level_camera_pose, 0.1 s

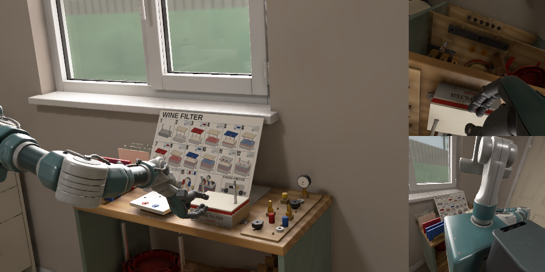R -47 618 1454, 74 21 64, -28 96 1, 16, tips 15 32 125, 24 62 125, 6 63 125, -10 41 64, -22 40 58. Base. Camera 701, -2 27 96, 100 7 0
R488655614574521564472596501016t500500500i500500500m500500500r500500500l500500500 B500500500

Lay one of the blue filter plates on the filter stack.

R480652618582525552459589521015t500499500r500500501
